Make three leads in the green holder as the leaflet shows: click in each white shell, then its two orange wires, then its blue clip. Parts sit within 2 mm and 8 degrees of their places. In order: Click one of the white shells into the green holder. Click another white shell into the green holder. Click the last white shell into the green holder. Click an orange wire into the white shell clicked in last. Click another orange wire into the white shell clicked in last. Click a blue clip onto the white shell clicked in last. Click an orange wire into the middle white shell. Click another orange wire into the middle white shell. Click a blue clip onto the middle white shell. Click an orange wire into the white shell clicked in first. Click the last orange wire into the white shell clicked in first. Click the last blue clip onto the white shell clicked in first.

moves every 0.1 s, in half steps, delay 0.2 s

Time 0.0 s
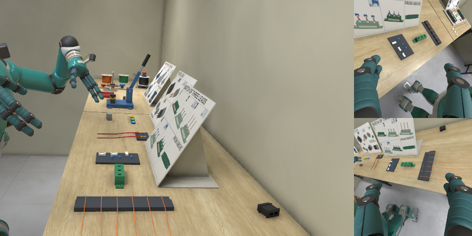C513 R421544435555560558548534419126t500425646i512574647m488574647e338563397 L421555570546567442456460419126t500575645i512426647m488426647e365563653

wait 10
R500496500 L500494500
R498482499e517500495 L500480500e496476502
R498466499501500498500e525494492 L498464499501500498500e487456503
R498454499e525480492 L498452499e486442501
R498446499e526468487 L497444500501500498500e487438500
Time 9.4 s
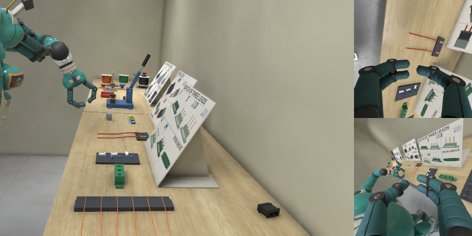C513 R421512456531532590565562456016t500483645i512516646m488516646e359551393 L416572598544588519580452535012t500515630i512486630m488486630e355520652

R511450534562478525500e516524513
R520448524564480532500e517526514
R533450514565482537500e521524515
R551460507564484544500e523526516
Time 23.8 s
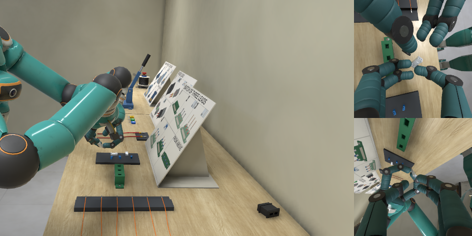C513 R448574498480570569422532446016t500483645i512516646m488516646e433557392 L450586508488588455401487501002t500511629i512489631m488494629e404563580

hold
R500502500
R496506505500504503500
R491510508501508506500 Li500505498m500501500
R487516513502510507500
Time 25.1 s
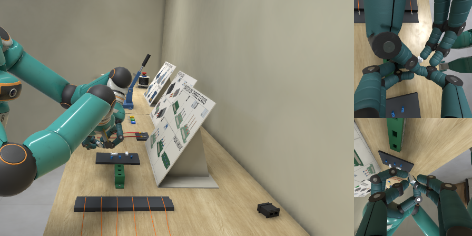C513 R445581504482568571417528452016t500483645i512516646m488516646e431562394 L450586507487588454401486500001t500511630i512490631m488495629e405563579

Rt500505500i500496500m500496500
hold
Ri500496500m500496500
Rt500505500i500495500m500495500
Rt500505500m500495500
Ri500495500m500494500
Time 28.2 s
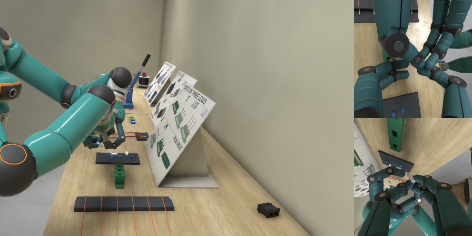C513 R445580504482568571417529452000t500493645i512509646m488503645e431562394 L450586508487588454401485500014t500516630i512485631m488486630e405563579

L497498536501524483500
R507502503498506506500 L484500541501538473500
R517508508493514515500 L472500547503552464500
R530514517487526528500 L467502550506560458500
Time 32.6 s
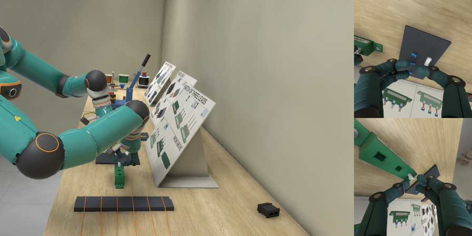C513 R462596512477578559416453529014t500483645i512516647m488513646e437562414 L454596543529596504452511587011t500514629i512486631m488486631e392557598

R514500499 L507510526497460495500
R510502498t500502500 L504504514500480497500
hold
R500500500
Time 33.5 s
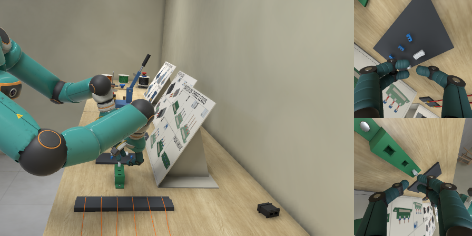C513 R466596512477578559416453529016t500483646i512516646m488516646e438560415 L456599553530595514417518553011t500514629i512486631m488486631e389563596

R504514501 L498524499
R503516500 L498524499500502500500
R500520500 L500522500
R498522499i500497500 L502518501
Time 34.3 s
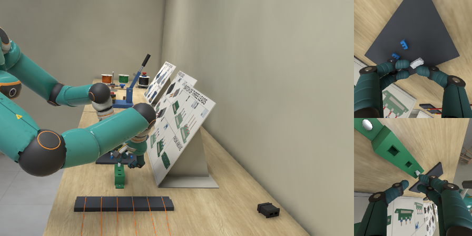C513 R467598512477577560417453528018t500483646i512519646m488516646e438561416 L456606553530595513418518554011t500514629i512486631m488486631e386565596

Ri500493501 Li500500499
hold
R498518499497500495500i500493501 Lt500497501i500504500m500504500
R501512493500492490500i500492500 Lt500496501m500505500
R501502486504482483500 L503500500i500504500m500505499
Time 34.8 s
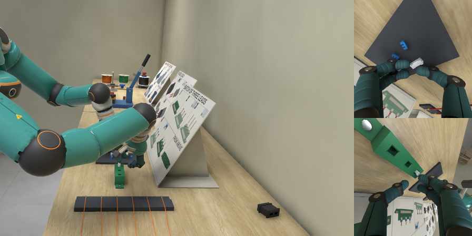C513 R466597512476577560417452528017t500483646i512519646m488516646e438561416 L456606552530595513418518554010t500514629i512486630m488486631e386565596

R495482475510470472500i500491499 Lt500502501i500500501m500505500
R486456466516458461500i500490498 Lm500505500
R466440465520452457500i500497498 Lt500501500m500499500
R448438468521452455500i500503499 Lt500498499i500502499m500500499
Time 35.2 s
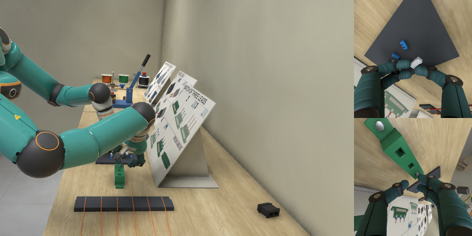C513 R466596509477577560409461515015t500483646i512515648m488516646e438561412 L456606552529595513418518554004t500511629i512488631m488491630e387565596

R437440470520452457500i500505500 Lt500496498i500503498m500501498
R437438472518452455500
R441448478518452455500i500503500 Lt500497499
R449460484518456458500 L500500500
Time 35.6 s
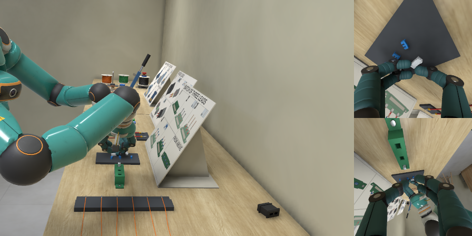C513 R458584503480574564402489482014t500483646i512512646m488516646e435559400 L456606552530595513418518554004t500512629i512489630m488492630e387565596

R467482496514466467500i500501500 L500494500i500504499
R484500507509476479500 L500484500
R494506508505488491500 L500474500
L500468500
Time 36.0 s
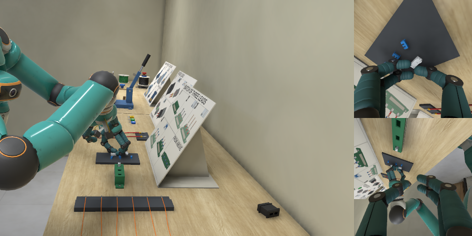C513 R446574498482571568418527450016t500483646i512516646m488516646e432558393 L456605552530595513418518554002t500511629i512488630m488494629e387565596

L500478500
hold
R500502500
hold
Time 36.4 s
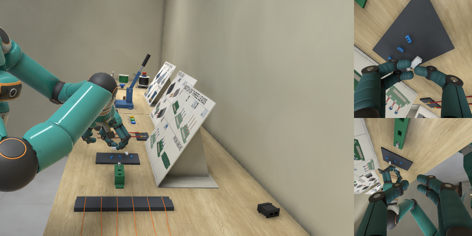C513 R445574499481570569422531446016t500483646i512516647m488516646e432559393 L456600552530595513418518554002t500511629i512489631m488494629e388563596

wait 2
L500486497492496504500
L499472492484490507500
L495466471473482514500e523482498
L494466444465476521500e534472496
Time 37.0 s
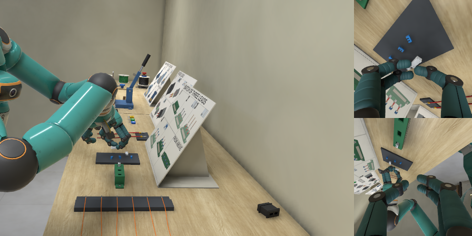C513 R445574499481570569421531446016t500483646i512516647m488516646e432559393 L456598552529595511417519553002t500511629i512489631m488494629e389563596

L492470421461472525500e542468490
L487478407460472527500t500497499i500504498m500501500e539482477
L486484403462472531500e535494472
L486484403464472532500e533500465
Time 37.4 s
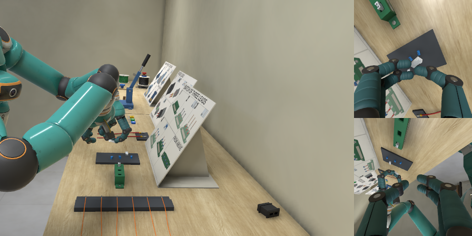C513 R445574499481570569421531446016t500483646i512516647m488516646e432559393 L455591541515598492407517534002t500511629i512489631m488494629e395557595

L487484405467472535500e528512456
L487486407469474534500i500505497e522522451
L491490428476480527500
L494492454485488519500
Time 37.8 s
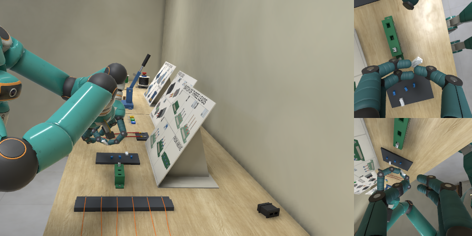C513 R445574499481570569421531446016t500483646i512516647m488516646e432559393 L451587519496594466401500510001t500510629i512489631m488495629e403558587

L496496479492494509500
hold
hold
hold
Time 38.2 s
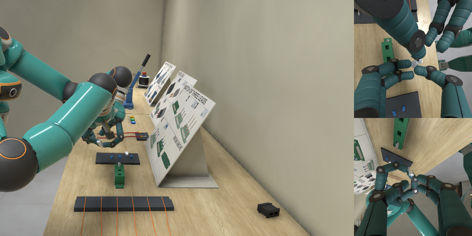C513 R445574499481570569421531446016t500483646i512516647m488516646e432559393 L450585508487588454401486501001t500510629i512489631m488495629e405561581

R502506510489492501500
R503512518479484501500
R501516521479486501500
R499520517486492501500
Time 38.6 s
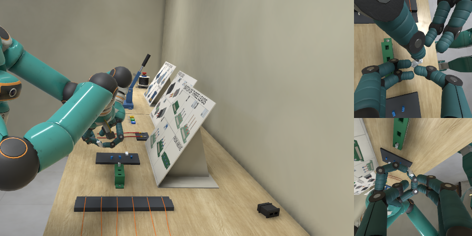C513 R445575499480571568422530446016t500483646i512516647m488516646e434558395 L450586508487588454401486501001t500510629i512489631m488495629e405561581

R500518513494496501500
R500514510
hold
R499502502 L500500500
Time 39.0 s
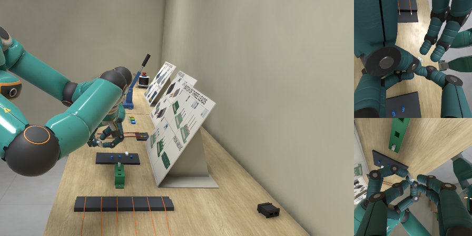C513 R445579503474579556427522435016t500483646i512516647m488516646e438555402 L450586508487588454401486501001t500510629i512489631m488495629e405561581

hold
hold
Rt500504500i500496500m500496500
Rt500505500i500495500m500495500
Rt500505500i500495500
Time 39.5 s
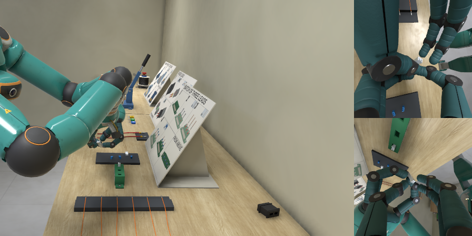C513 R445580504474579556427522435016t500483646i512516647m488516646e438556403 L450586508487588454401486501001t500510629i512489631m488495629e405561581

Rt500505500i500495500m500495500
Rt500505500i500495500m500495500
Rt500505500i500495500m500495500
Rt500501500i500499500m500495500
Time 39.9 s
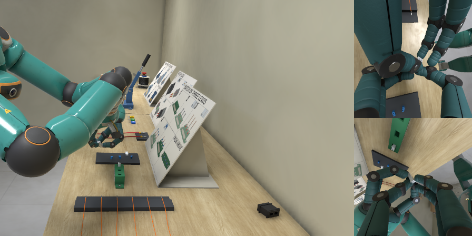C513 R445580504474579556427522435004t500489646i512510647m488510647e438556403 L450586508487588454401486501001t500510629i512489631m488495629e405561581

Rt500502499i500497499m500499500
Rt500505497i500495497m500498498
Rt500509495i500492496m500496497
Rt500509496
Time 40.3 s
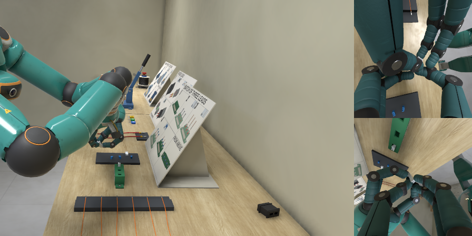C513 R445580504474579556427522435000t500490646i512509647m488506647e438556403 L450586508487588454401486501001t500510630i512489631m488495629e405561581

Rm500497499 Li500503498
Rt500507497 Lt500499500i500501500
Ri500492497 Lt500501500i500499500m500499500
Lt500503500i500497500m500498500
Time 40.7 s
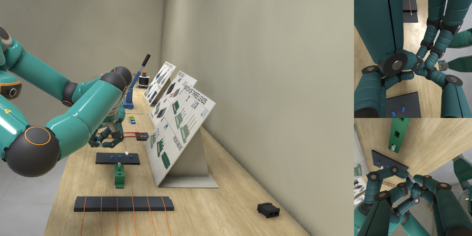C513 R445580504474579556427522435000t500493645i512509647m488503644e438556403 L450586508487588454401486501001t500510629i512489631m488495629e405561581

Lt500504500i500496500m500496500
Lt500505500i500495500m500495500
Li500498500m500493501
Lm500494501
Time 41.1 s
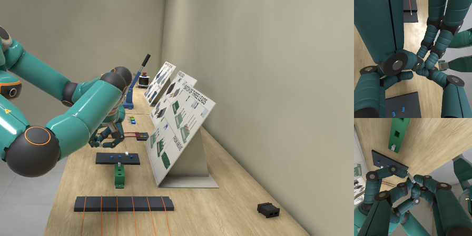C513 R445580504474579556427522435000t500493645i512509647m488503645e438556403 L450586508487588454401486501007t500513630i512487631m488493629e405561581

Lm500495501
Lm500497501
hold
L502500504
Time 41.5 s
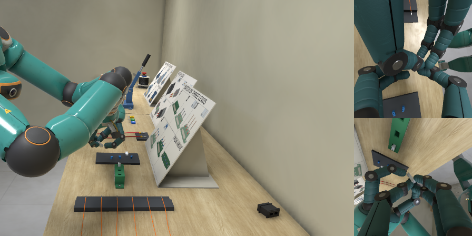C513 R445580504474579556427522435000t500493645i512509647m488503645e438556403 L450586508487588454401486501014t500516630i512485631m488486630e405561581

L504500508
L507500516500502500500
L508502525500504497500
L500500531500516487500
R502502501499502502500 L487500536500530477500
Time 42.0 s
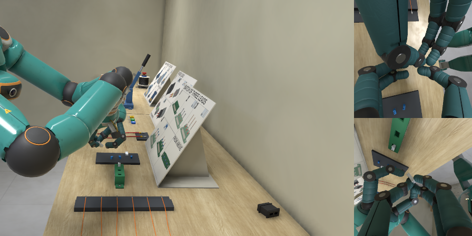C513 R445580504474579556427522435000t500493645i512509647m488503645e438556403 L450586510487588454401486501014t500516630i512485631m488485630e405560581

R512504502497512507500 L474500541502544468500
R526510500493526518500 L468500543503556461500
R542516498487544528500 L469502539506562458500
R557522497484558539500i500491496 L475508528508564458500
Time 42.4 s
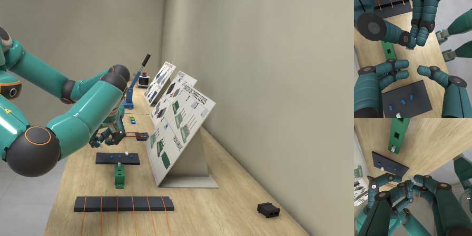C513 R446580504474579556424520438000t500493645i512509647m488503645e438556403 L448586517491590457402501522014t500516630i512485631m488485630e400559588

R564522498483564543500 L487514507510566462500
R561524498483566543500 L500520490512566463500
R542530498483566540500 L508522481515566463500
R524536499484564539500 L510524478516566464500
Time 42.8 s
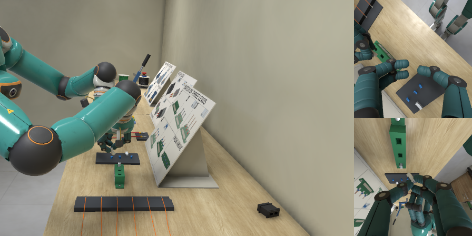C513 R457585504476579557405491472000t500493645i512509646m488503645e439556406 L443588523501593464428526564014t500516630i512485631m488485630e395558595

R508534499489552532500 L510524475518566465500
R503524500492536522500 L510526475518566468500
R500512500496518512500 L510526478520566470500
Rt500506498 L510524478522568469500
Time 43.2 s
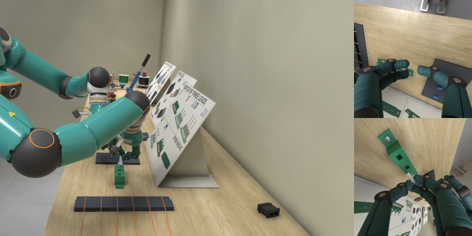C513 R464591504479579557409463518000t500493645i512509646m488503645e438559407 L445593519511596473476529593014t500516630i512485631m488485630e398556594

L510522478524564473500
L509522479523558478500
L507516485517542483500
L505510491510524490500
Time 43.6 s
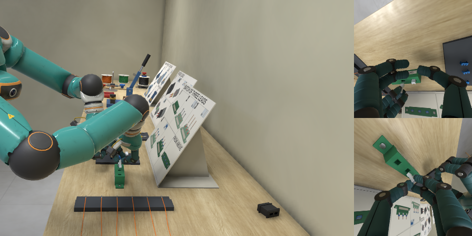C513 R464593504480580557412459526000t500492645i512509646m488503645e437559407 L447598514520596480523515596014t500516630i512485631m488485630e402554590

L501504496505512497500
hold
L500500500
hold
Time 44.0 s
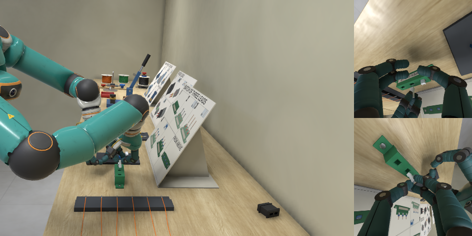C513 R464593504480580557412459526000t500492645i512509646m488503645e437559407 L449601512525596485549501587014t500516630i512485631m488485630e405553588

hold
R501504498502502504500
R500508497504504508500
R500512497504504508500
R501512498503502505500
R500512500
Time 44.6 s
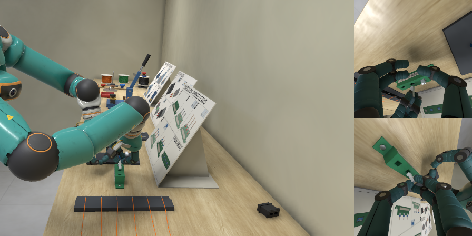C513 R464594504478578558414457526000t500492645i512509646m488503645e437560407 L449601512525596485549501587014t500516630i512485631m488485630e405553588

R500512500
R500512500
R500508500
R500504500
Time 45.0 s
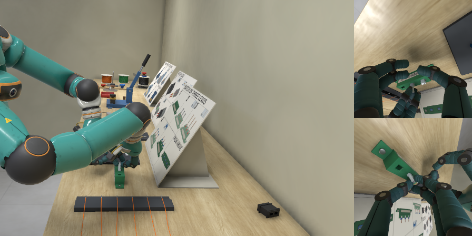C513 R464596504477577560415454526000t500492645i512509646m488503645e436562407 L449601512525596485549501587014t500516630i512485631m488485630e405553588

hold
hold
hold
Rt500503499i500495499 L502498507499490502500t500498499i500501499m500501499
Rt500501500i500499500m500499500 L505496517496476505500t500496498i500503499m500502499
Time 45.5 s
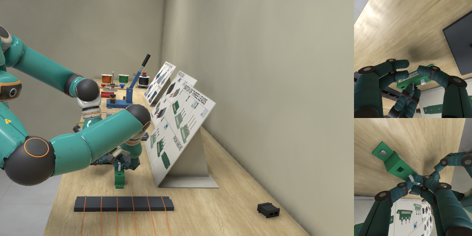C513 R464597504477577560415454526000t500492645i512509646m488503645e435562407 L449601512525596485549501587014t500516630i512485631m488485630e405553588

Rt500498500i500501500m500502500 L509490536491456511500t500498500i500501500m500501500
Rt500497500i500503499m500503500 L516484557489440514500t500498499i500502499m500502499
Rt500496499i500504499m500505500 L524480579487428516500t500501501i500500501m500500501
Rt500492500i500507500m500509501 L528480590486422517500
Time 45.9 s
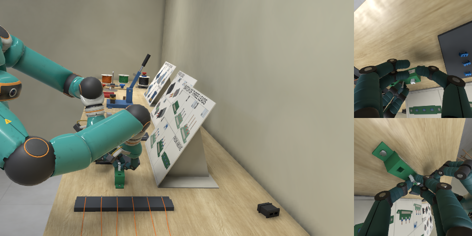C513 R464597504477577560415454526000t500491646i512510647m488504645e435562407 L450599517523596486527507596010t500514629i512487630m488486630e404553590

R500494500t500492500i500505500m500509501 L524486584488420518500
R503490500t500492500i500502500m500507501 L522494572489420517500
R508490499t500495500m500505501 L519502559491422514500
R511494499t500499500 L517508552493420515500
